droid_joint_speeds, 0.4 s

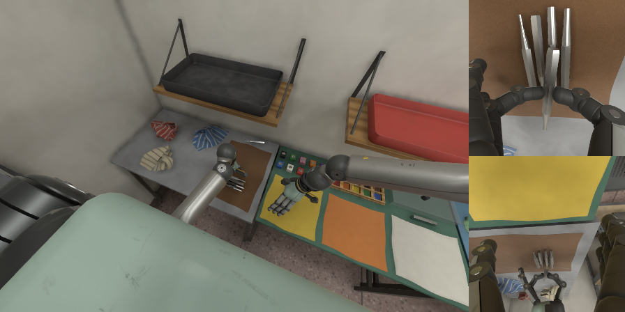R joints 86 26 -125 101 -35 -3 -20, 462 -41 107, 0 34 -94, -100 0 0, 126, tips 0 -75 145, 23 74 147, 0 74 147, -23 74 147. L joints 2 4 -13 97 26 -95 -22, 486 212 48, 7 2 -100, -98 16 -7, 8, tips 0 16 129, 23 -79 145, 0 -10 131, -23 -84 143. Torso joints 830. Base. Head 23 54. Camera 122 28 807, 53 23 -82, 39 -92 0

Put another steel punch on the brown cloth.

[0.00, 0.00, 0.00, 0.00, 0.00, 0.00, 0.00, 0.00, 0.000, 0.000, 0.000, 0.000, 0.000, 0.000, 0.000, 0.000, 0.000, 0.000, 0.000, 0.000, -0.04, 0.04, -0.22, -0.03, 0.19, 0.07, 0.37, 1.00, 0.000, 0.000, 0.000, 0.000, 0.000, 0.000, 0.000, 0.000, 0.000, 0.000, 0.000, 0.000, 0.000, 0.000, 0.000, 0.000, 0.00, 0.00]
